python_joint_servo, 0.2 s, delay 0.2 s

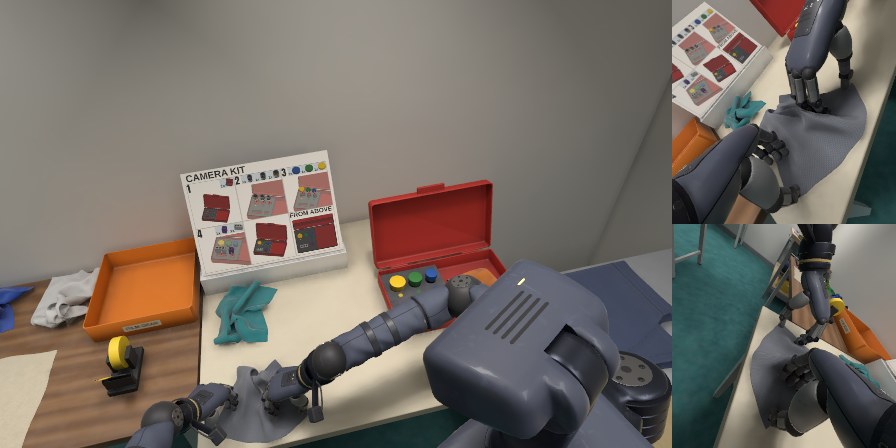R joints 74 -3 -98 86 50 -50 39, 436 222 16, 2 3 -100, 47 88 3, 43, tips 14 18 124, 21 76 125, 4 75 125, -12 76 121, -27 78 109. L joints 60 80 -81 103 101 -36 -32, 482 361 16, 2 -2 -100, -73 68 -3, 43, tips 15 -18 124, 21 -76 126, 4 -76 125, -13 -76 122, -28 -79 110. Torso joints 648. Base. Camera -77 249 977, 72 -26 -64, -39 -92 -7
right.servo_j([1.287, -0.047, -1.702, 1.508, 0.879, -0.873, 0.687])
right.gripper.move(0.043)
right.move_thumb(0.014, 0.018, 0.124)
right.move_index(0.021, 0.076, 0.125)
right.move_middle(0.004, 0.075, 0.125)
right.move_ring(-0.012, 0.076, 0.121)
right.move_little(-0.027, 0.078, 0.109)
left.servo_j([1.044, 1.400, -1.415, 1.795, 1.759, -0.620, -0.566])
left.gripper.move(0.043)
left.move_thumb(0.015, -0.018, 0.124)
left.move_index(0.021, -0.076, 0.126)
left.move_middle(0.004, -0.076, 0.125)
left.move_ring(-0.013, -0.076, 0.122)
left.move_little(-0.028, -0.079, 0.110)
torso.move(0.648)
base.move(0.000, 0.000, 0.000)

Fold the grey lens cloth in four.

right.servo_j([1.281, -0.047, -1.706, 1.504, 0.874, -0.867, 0.687])
right.gripper.move(0.024)
right.move_thumb(0.015, 0.032, 0.122)
right.move_index(0.021, 0.069, 0.124)
right.move_middle(0.004, 0.072, 0.124)
right.move_ring(-0.012, 0.069, 0.122)
right.move_little(-0.027, 0.072, 0.109)
left.servo_j([1.039, 1.396, -1.417, 1.787, 1.762, -0.616, -0.572])
left.gripper.move(0.025)
left.move_thumb(0.016, -0.033, 0.121)
left.move_index(0.021, -0.066, 0.124)
left.move_middle(0.004, -0.071, 0.124)
left.move_ring(-0.013, -0.069, 0.122)
left.move_little(-0.028, -0.071, 0.110)
